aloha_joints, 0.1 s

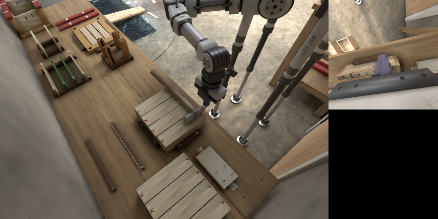R joints 56 82 -92 133 -98 94 -104, 585 67 77, 1 0 -100, -1 100 0, 0. Torso joints 653. Base. Camera 932 329 686, -27 -47 -84, -81 59 -7
[0.980, 1.429, -1.612, 2.325, -1.710, 1.633, -1.808, 0.00, 0.653, 0.000, 0.000, 0.000]

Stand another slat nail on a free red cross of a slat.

[1.068, 1.435, -1.636, 2.368, -1.761, 1.607, -1.852, 0.12, 0.653, 0.000, 0.000, 0.000]
